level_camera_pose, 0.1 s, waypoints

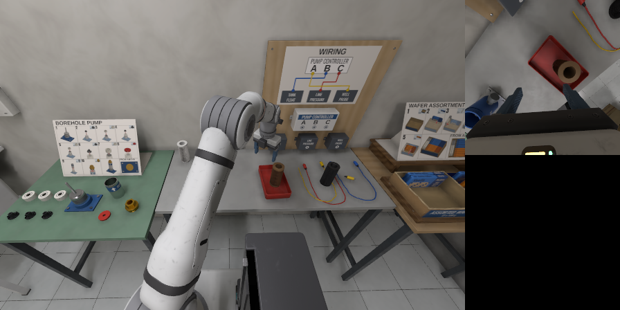R 153 568 650, 5 100 5, 78 0 -63, 83. Base. Head -91 41. Camera 749, 0 66 75, 100 0 0
R538642413505600505578500437083 B500500500 E500500

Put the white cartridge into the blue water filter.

R530641416504600505577500436083 B500500499
